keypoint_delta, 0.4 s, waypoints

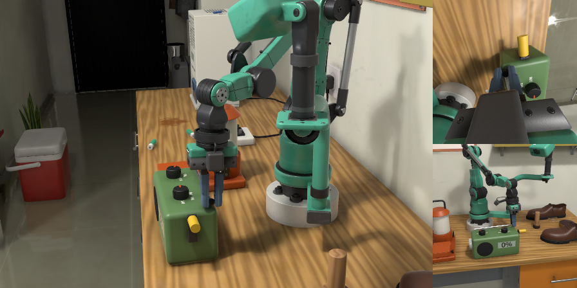R -19 390 809, -4 100 -6, -98 -5 -20, 11. Camera 1366, -1 34 94, 100 3 0

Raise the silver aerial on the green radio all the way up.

R501489501492500496501500498
